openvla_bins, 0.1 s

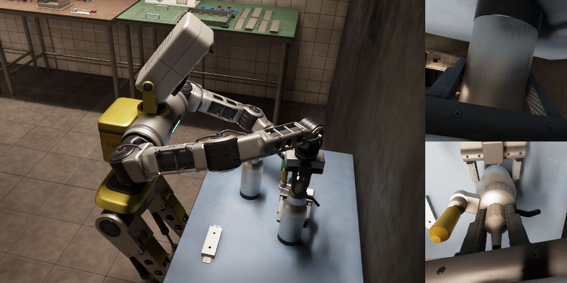R 269 139 1239, -3 82 57, 99 8 -7, 25. L 265 265 1328, -26 84 -47, 96 18 -21, 76. Base. Camera 1050, 3 -82 -57

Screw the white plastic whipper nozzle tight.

128 128 128 127 162 151 0 128 128 128 128 128 128 153 128 128 128
